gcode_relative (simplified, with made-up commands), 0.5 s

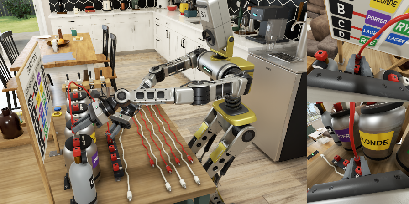R 661 141 864, 68 60 -42, 66 -75 0, 16. L 789 321 1042, 90 10 -42, 11 -99 0, 16. Base. Camera 688 1151 1535, -21 -87 -45, -97 24 -2

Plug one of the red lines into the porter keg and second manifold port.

T1 G91 G1 X-1.5 Y2.5 Z-6.1 A0.1 B-0.2 C0.0 S0.1
T2 G91 G1 X-0.5 Y-2.5 Z-5.8 A-0.3 B-0.2 C0.1 S0.0
